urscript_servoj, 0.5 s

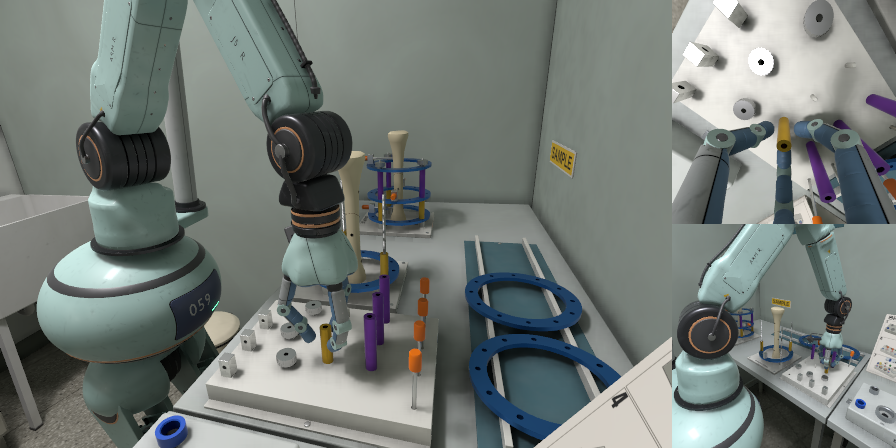R joints 19 27 117 3 32 -36, 408 -139 47, 0 0 -100, 97 26 0, 27, tips 0 -21 147, 19 11 146, -19 11 147. Torso joints 313. Base. Camera 560 -535 349, -29 90 -33, 96 29 -6
servoj([0.3259, 0.4654, 2.0429, 0.0566, 0.5530, -0.6310])
rq_move(206)
set_thumb([0.000, -0.021, 0.147])
set_index([0.019, 0.011, 0.146])
set_middle([-0.019, 0.011, 0.147])
set_torso([0.313])
set_base([0.000, 0.000, 0.0000])

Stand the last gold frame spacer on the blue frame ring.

rq_move(232)
set_thumb([0.000, -0.015, 0.147])
set_index([0.013, 0.008, 0.146])
set_middle([-0.012, 0.008, 0.146])
